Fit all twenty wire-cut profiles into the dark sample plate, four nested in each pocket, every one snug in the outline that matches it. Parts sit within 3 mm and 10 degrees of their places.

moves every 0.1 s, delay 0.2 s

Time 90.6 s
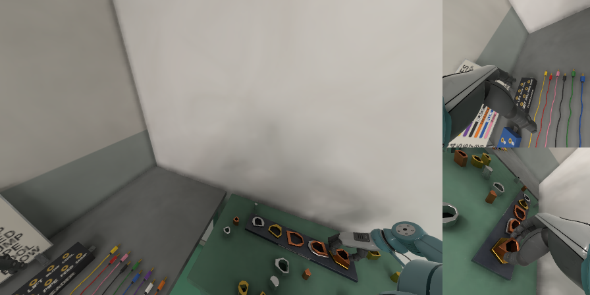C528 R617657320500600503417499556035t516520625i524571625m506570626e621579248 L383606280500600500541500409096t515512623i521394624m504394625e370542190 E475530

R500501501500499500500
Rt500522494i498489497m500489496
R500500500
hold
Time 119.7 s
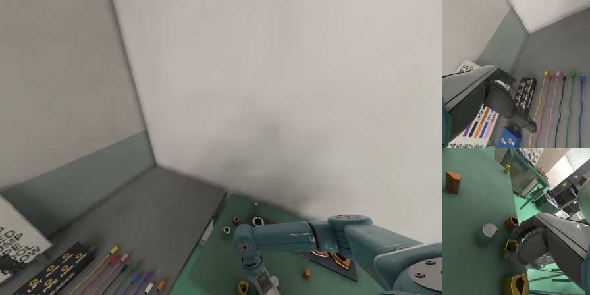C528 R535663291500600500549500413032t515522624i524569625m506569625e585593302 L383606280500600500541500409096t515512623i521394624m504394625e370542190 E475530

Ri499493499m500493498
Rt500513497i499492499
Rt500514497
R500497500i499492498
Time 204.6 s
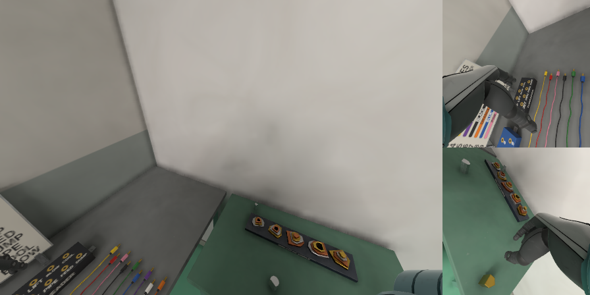C528 R622649256500600501499499600019t515523624i515571626m506543574e578574189 L383606280500600500541500409096t515512623i521394624m504394625e370542190 E475530

R506506477
R503505489499501500500
R501504496
hold
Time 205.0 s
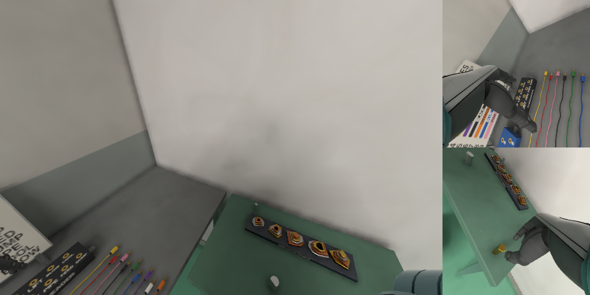C528 R625652243500600500504500600019t515523624i515571626m506543574e572574187 L383606280500600500541500409096t515512623i521394624m504394625e370542190 E475530

hold
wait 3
R500500501
hold
hold
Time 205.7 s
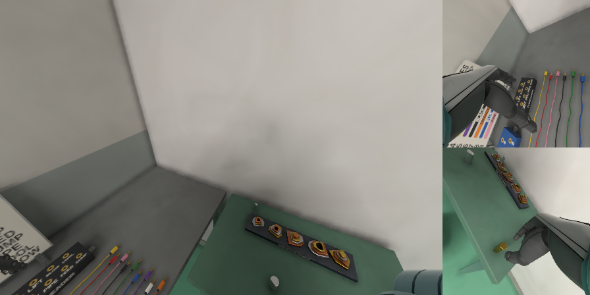C528 R625652242500600500505500600019t515523624i515571626m506543574e572574187 L383606280500600500541500409096t515512623i521394624m504394625e370542190 E475530

hold
R496507500t500504501i500494500e500498499
R492514500e499500500
R493517500t500504500i500494500e501501501
R497515500t500506500i500493500e503501501
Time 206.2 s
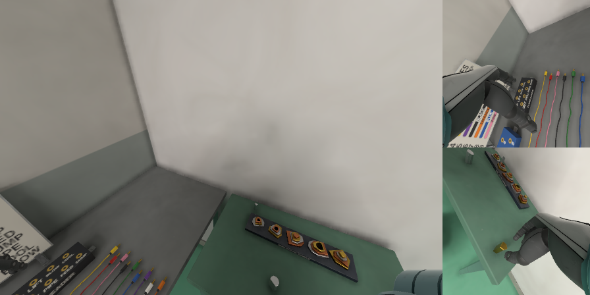C528 R624653243500600500504500600018t515524624i515570626m506543574e572574187 L383606280500600500541500409096t515512623i521394624m504394625e370542190 E475530

R499509500t500506500i500494500e503501501
Rt500505500i501493500e501500500
Rt500506500
Rt500504498i501494498
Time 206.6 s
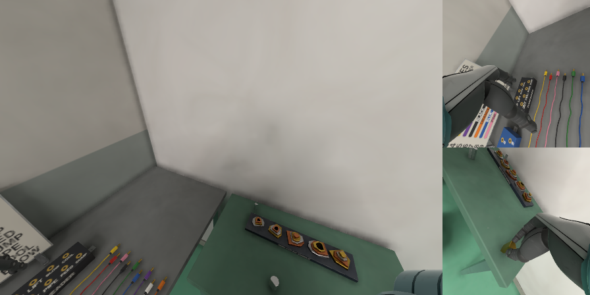C528 R623659242500600500505500600007t515531625i515561626m506543574e573575187 L383606280500600500541500409096t515512623i521394624m504394625e370542190 E475530

Rt501510497i502489496m500500497
Rt502515495i503484494
Rt502517494i503484494m500500497
Rt502517494i502484494m500500497
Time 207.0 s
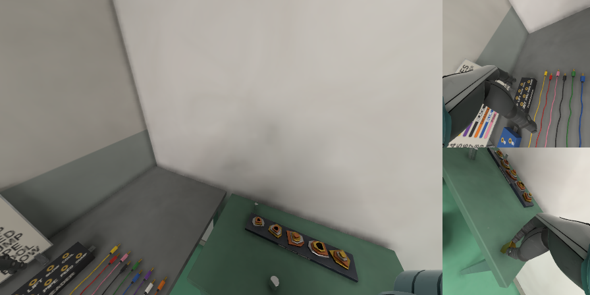C528 R622659242500600500505500600005t515532625i516559626m506543573e573574187 L383606280500600500541500409096t515512623i521394624m504394625e370542190 E475530

Rm500500497
Rt502516495m500500497
hold
R500497501m500500497
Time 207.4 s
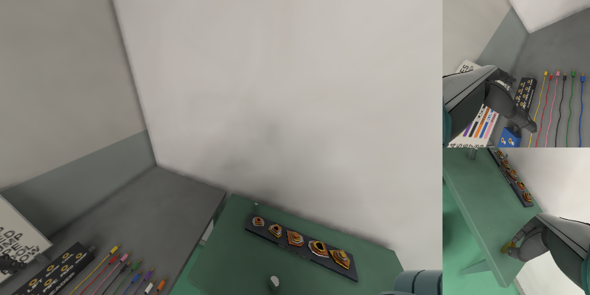C528 R623659242500600500505500600004t515532624i516559626m507544569e573574187 L383606280500600500541500409096t515512623i521394624m504394625e370542190 E475530

R500491501e496498498
R498482507501499499500e493499498
R493474518501497500500m500500497e493499498
R487473533500495500500e501499500
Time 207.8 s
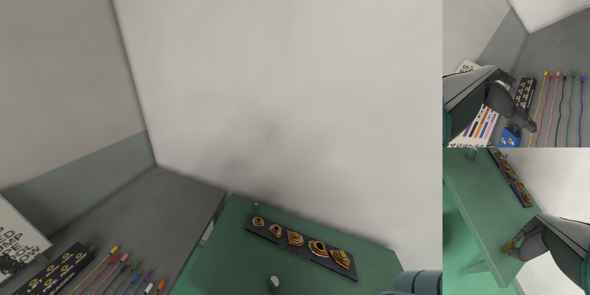C528 R623657243500600500504500600004t515532624i516559626m507544566e571574186 L383606280500600500541500409096t515512623i521394624m504394625e370542190 E475530

R481478549500492500500e513501504
R477486559500490500500m500501499e526503510
R474493562501489500500e536502515
R471497562501488500500e531516522
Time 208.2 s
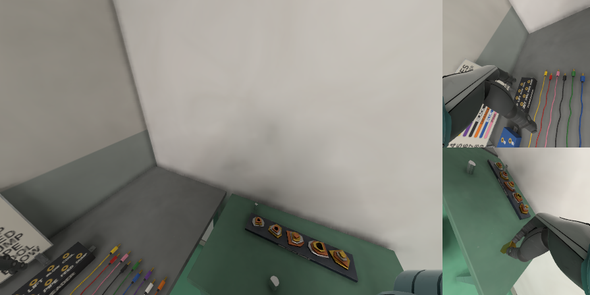C528 R618648256500600500497500600004t515532624i516559626m507544564e573574187 L383606280500600500541500409096t515512623i521394624m504394625e370542190 E475530

R469499561501488500500e519535531
R468499561501489500500e516540537
R468499560500489500500e521533541
R467499558500489500500e523528545
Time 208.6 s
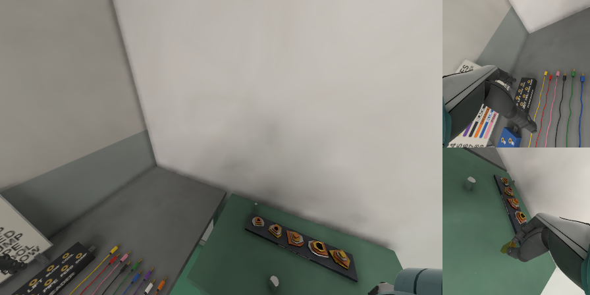C528 R606646282500600500480500598005t515532624i516559626m507545563e585581196 L383606280500600500541500409096t515512623i521394624m504394625e370542190 E475530

R466499557501489500500e520526549
R465499555501489500500e517525553
R464499554501489500500e519517556
R463499553501489500500e515514559
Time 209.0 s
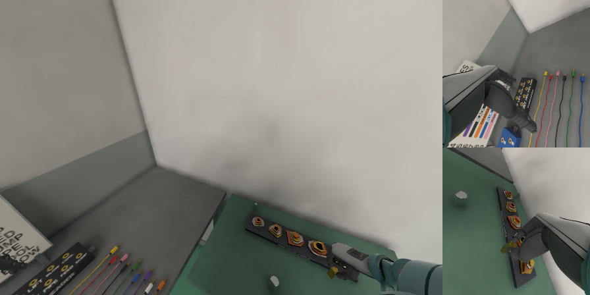C528 R591646310500600501463499593005t515532624i516559626m507545563e596597220 L383606280500600500541500409096t515512623i521394624m504394625e370542190 E475530

R462499552501488500500e508513561
R462499549500489500500e501513559
R464499544500490500500e496509554
R470499535501492500500
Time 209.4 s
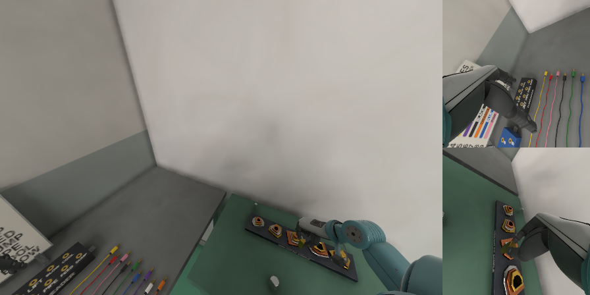C528 R576646332501600501448499586005t515532624i516559626m507545563e600603245 L383606280500600500541500409096t515512623i521394624m504394625e370542190 E475530

R478499525501494500500
R486499516501496501500
R492499509
R496500504
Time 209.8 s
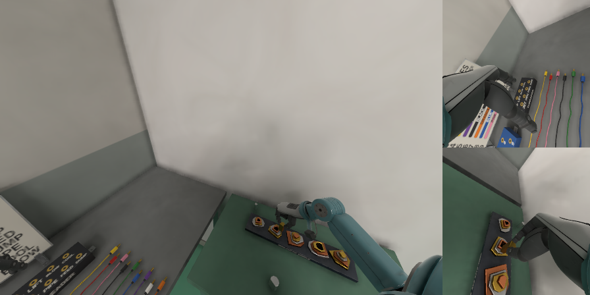C528 R566646345501600501440500580005t515532624i516559626m507545563e599604258 L383606280500600500541500409096t515512623i521394624m504394625e370542190 E475530

hold
hold
hold
hold
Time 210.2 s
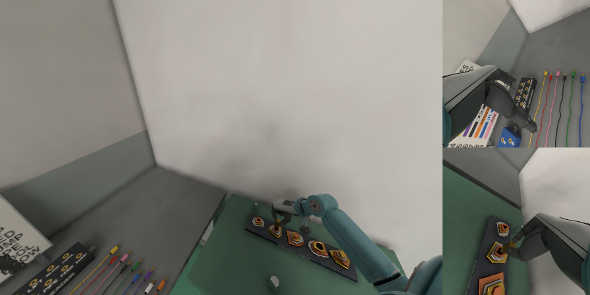C528 R563646348500600502439499579005t515532624i516559626m507545563e598605261 L383606280500600500541500409096t515512623i521394624m504394625e370542190 E475530

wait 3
R500503499500497500500
R500507499501495501500
R501508500501496501500
R500506500
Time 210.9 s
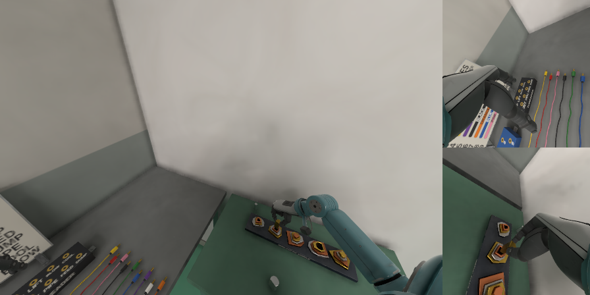C528 R563647348500600502437498577005t515532624i516559626m507545563e598604261 L383606280500600500541500409096t515512623i521394624m504394625e370542190 E475530

R499503500500498500500
R499501499500497500500
R500500499500501500500
R501501499500505500500
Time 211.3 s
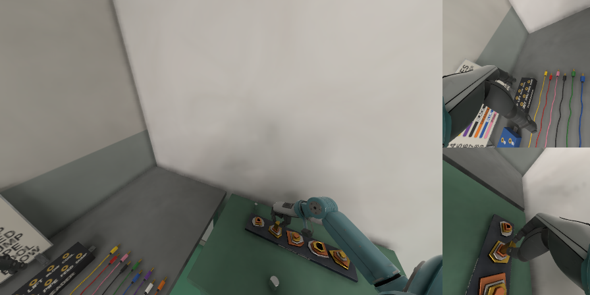C528 R563649348499600503433497574005t515532624i516559626m507545563e599604261 L383606280500600500541500409096t515512623i521394624m504394625e370542190 E475530

R500501500500503500500
R501501500500499500500
R501501501500496500500
R500501501500496500500
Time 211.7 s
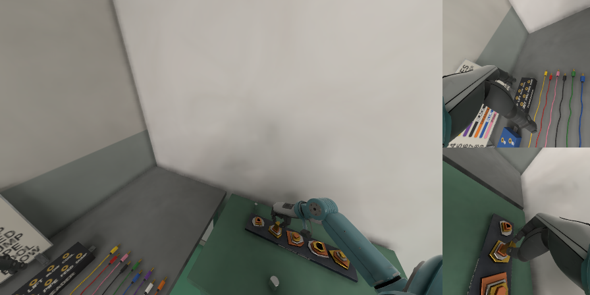C528 R563649347499600503436497577005t515532624i516559626m507545563e598605260 L383606280500600500541500409096t515512623i521394624m504394625e370542190 E475530

R499501501500499500500
R500501500500502500500
R500500499
hold
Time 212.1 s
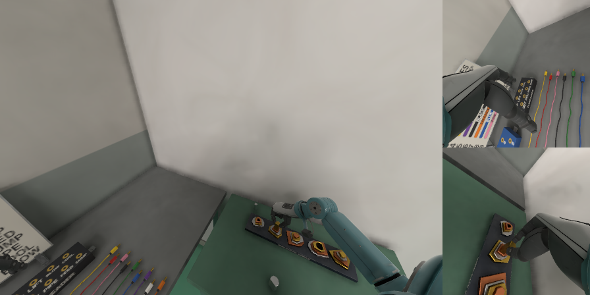C528 R563650348499600503434497575005t515532624i516559626m507545563e598604261 L383606280500600500541500409096t515512623i521394624m504394625e370542190 E475530

hold
hold
R500505500
R500510500
R500513500
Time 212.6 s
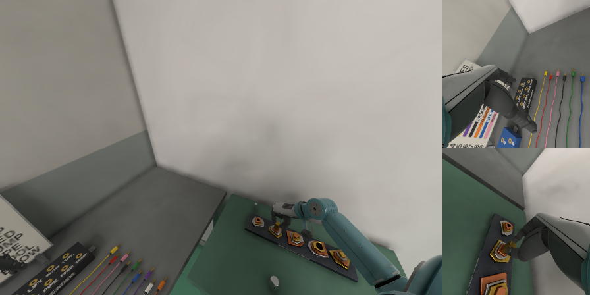C528 R563650347499600503434497575005t515532624i516559626m507545563e598604261 L383606280500600500541500409096t515512623i521394624m504394625e370542190 E475530

R500512500
R500509500
R500506500
hold
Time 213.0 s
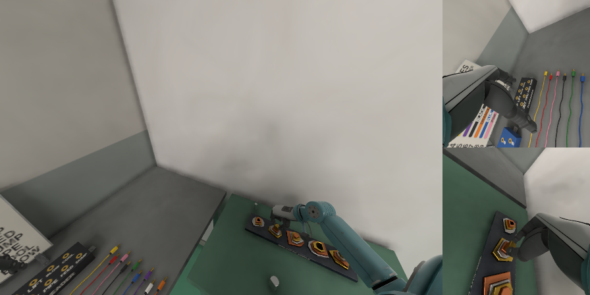C528 R563655348499600503434497575005t515532624i516559626m507545563e597605260 L383606280500600500541500409096t515512623i521394624m504394625e370542190 E475530

hold
R500500500
hold
hold
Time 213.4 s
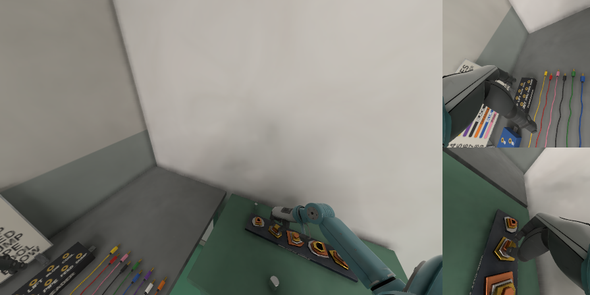C528 R563656348499600503434497575005t515532624i516559626m507545563e597606260 L383606280500600500541500409096t515512623i521394624m504394625e370542190 E475530

R500499500t501508498i501492498
Rt500501500i500499500
R500499500t500499500i500501500
Rt500498500i500501500
Ri500502499
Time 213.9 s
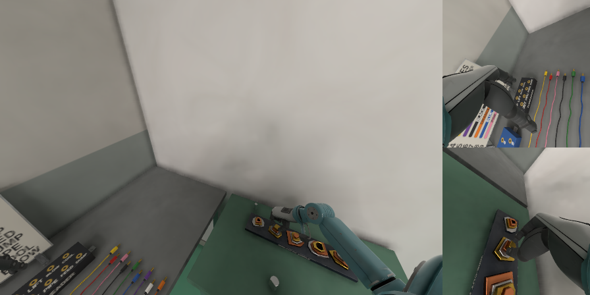C528 R563656348499600503434497575006t515531625i515560626m507545563e597606260 L383606280500600500541500409096t515512623i521394624m504394625e370542190 E475530

Rt500498500i499502500
Rt500494500i499508500m500500502
Rt500496500i500507500m500499507
Rt500497500m500500505
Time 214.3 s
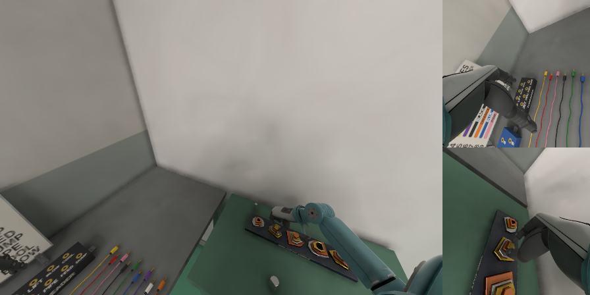C528 R563656348499600503434497575010t515529624i515563626m507545563e597606260 L383606280500600500541500409096t515512623i521394624m504394625e370542190 E475530

Ri500501500m500500503
R500497500t500497500i500503500m500499504
R500492500t500492500i500507500m499499505
R499489498500497500500
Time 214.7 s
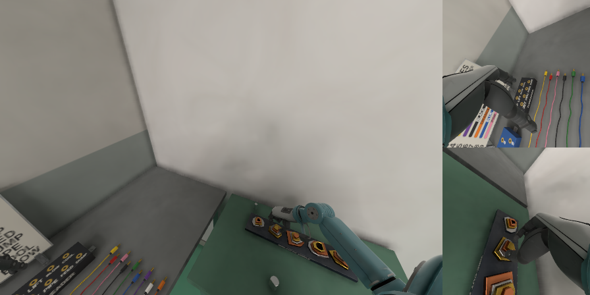C528 R563656348499600503434497575016t515525624i515569626m507544569e597606260 L383606280500600500541500409096t515512623i521394624m504394625e370542190 E475530

R498487494500491500500
R496488489500482500500m500500501
R494491484500474500500
R492495480500467500500e513488510
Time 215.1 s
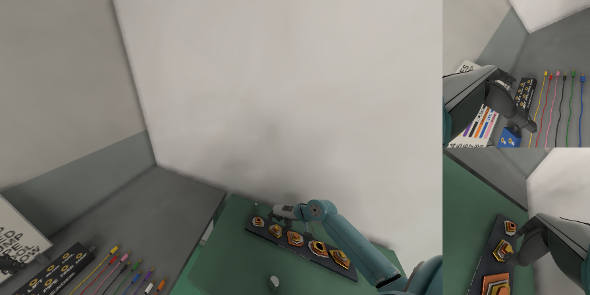C528 R563651346499600503428497569026t515518624i515576626m506543573e599604261 L383606280500600500541500409096t515512623i521394624m504394625e370542190 E475530

R492497478500463499500e510489513
R491499477500461500500
R491500476500461500500
R491500477500461500500
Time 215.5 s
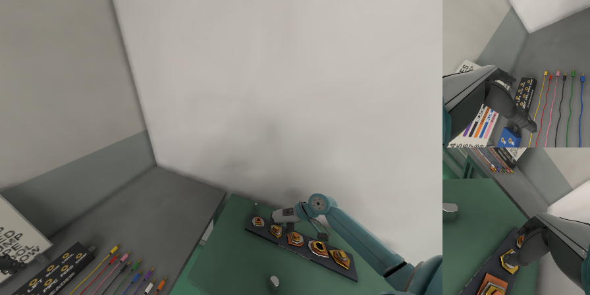C528 R559649336498600502402497521027t515518624i515576626m506543574e605597266 L383606280500600500541500409096t515512623i521394624m504394625e370542190 E475530

R491500477500461499500
R491500477499461499500
R491500476499461499500
R491500476500461499500
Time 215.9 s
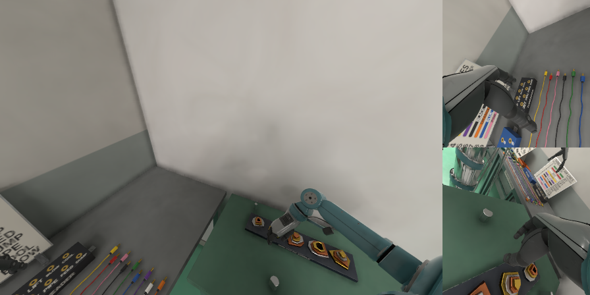C528 R555649326498600502407498465027t515518624i515576626m506543574e606594274 L383606280500600500541500409096t515512623i521394624m504394625e370542190 E475530

R490500476500461500500
R491500477500461499500
R491500477500461499500
R490500477500461499500e493492523
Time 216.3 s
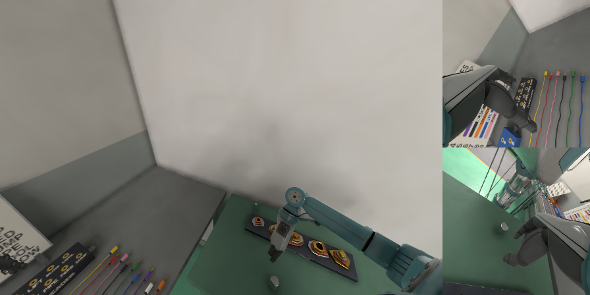C528 R551649316498600501441500419027t515518624i515576626m506543574e604593282 L383606280500600500541500409096t515512623i521394624m504394625e370542190 E475530

R490501476499461499500e494488526
R492501478500464499500e492489524
R492502480500468499500e490493520
R494504484500475499500e490495516
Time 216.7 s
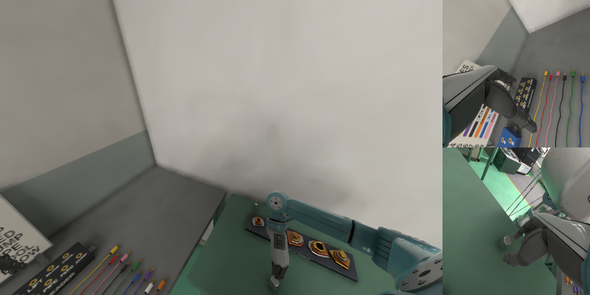C528 R547649308499600500487500401027t515518624i515576626m506543574e601590289 L383606280500600500541500409096t515512623i521394624m504394625e370542190 E475530

R496505488499482499500e491498511
R497505492499489500500
R498505496500494500500
hold
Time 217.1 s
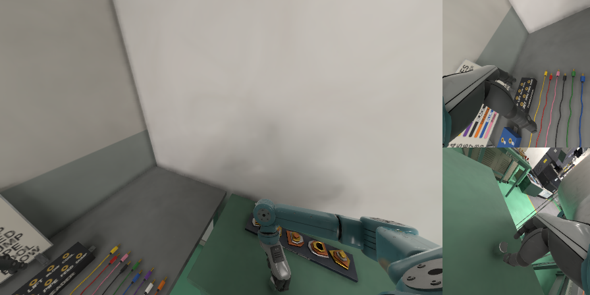C528 R545651301500600500522500402027t515518624i515576626m506543574e597589296 L383606280500600500541500409096t515512623i521394624m504394625e370542190 E475530

R500501500
hold
hold
R504507501t500506500i500494500
R508514502
